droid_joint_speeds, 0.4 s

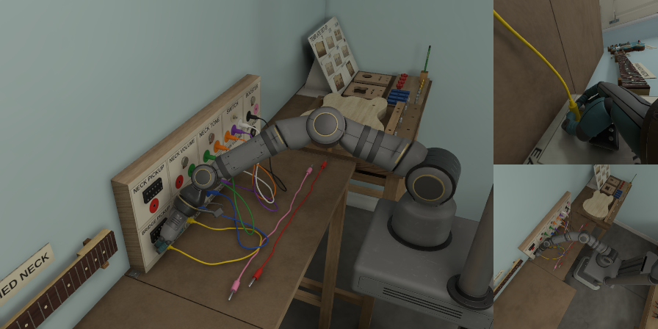R joints 4 69 42 62 -3 25 -98, 637 267 35, 51 2 -86, -5 100 0, 2, tips 19 28 89, 16 47 92, 6 38 52. Torso joints 588. Base. Camera 75 902 797, 38 -76 -53, -90 -43 -2

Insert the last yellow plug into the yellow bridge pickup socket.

[0.05, -0.08, 0.01, 0.18, 0.01, -0.09, 0.01, 1.00, 0.002, -0.059, 0.036, -0.012, 0.054, 0.045, 0.000, 0.000, 0.000, 0.000, 0.000, 0.000, 0.000]
